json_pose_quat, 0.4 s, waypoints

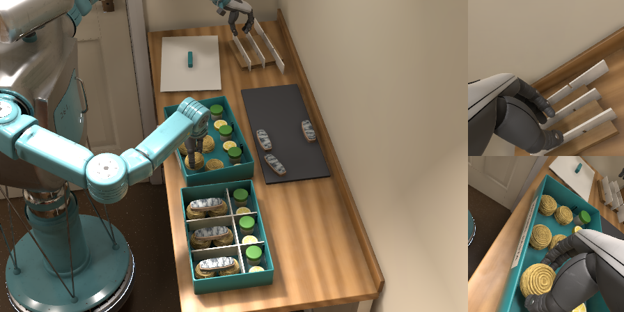R 506 -64 68, 1 -24 -97, -2 97 -24, 46, tips 15 16 124, 21 78 125, 4 78 125. L 576 497 118, 0 0 -100, -83 -56 0, 22, tips 16 -28 125, 21 -65 126, 4 -66 125. Base. Camera 766 -1327 1386, -8 70 -71, 99 12 0
{"right": {"position": [0.506, -0.064, 0.068], "rotation": [0.002, -0.009, 0.992, -0.123], "gripper": 0.046, "thumb": [0.015, 0.016, 0.124], "index": [0.021, 0.078, 0.125], "middle": [0.004, 0.078, 0.125]}, "left": {"position": [0.576, 0.497, 0.118], "rotation": [0.001, 0.884, -0.468, 0.001], "gripper": 0.022, "thumb": [0.016, -0.028, 0.125], "index": [0.021, -0.065, 0.126], "middle": [0.004, -0.066, 0.125]}, "base": [0.000, 0.000, 0.000]}

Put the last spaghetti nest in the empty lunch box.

{"right": {"position": [0.506, -0.067, 0.037], "gripper": 0.032, "thumb": [0.014, 0.026, 0.123], "index": [0.020, 0.071, 0.124], "middle": [0.004, 0.075, 0.125]}, "left": {"thumb": [0.016, -0.029, 0.124], "middle": [0.004, -0.065, 0.125]}}
